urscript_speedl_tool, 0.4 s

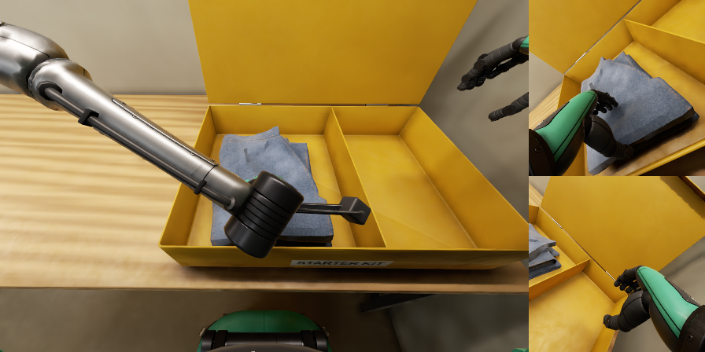R 391 174 327, -7 97 24, -25 -25 93, 59, tips 15 10 125, 21 84 125, 4 84 126, -12 85 122, -28 87 109. L 17 359 195, 0 100 0, -1 0 -100, 83, tips 15 2 124, 21 -96 125, 4 -96 125, -12 -96 122, -27 -95 107. Base. Head 0 42. Camera 1273, 0 77 64, 100 0 0

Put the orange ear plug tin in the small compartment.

speedl(in_tool([0.000, 0.000, 0.000, 0.00, 0.00, 0.00]), a=5) # right
rq_move(98) # right
set_thumb([0.000, 0.000, 0.000]) # right
set_index([0.000, 0.000, 0.000]) # right
set_middle([0.000, 0.000, 0.000]) # right
set_ring([0.000, 0.000, 0.000]) # right
set_little([0.000, 0.000, 0.000]) # right
speedl(in_tool([0.000, 0.001, -0.064, 0.00, 0.00, 0.00]), a=5) # left
rq_move(28) # left
set_thumb([0.000, 0.000, 0.000]) # left
set_index([0.000, -0.003, 0.000]) # left
set_middle([0.000, -0.003, 0.000]) # left
set_ring([0.000, -0.003, 0.000]) # left
set_little([0.001, -0.002, 0.001]) # left
set_base([0.000, 0.000, 0.000])
set_head([0.00, 0.00])
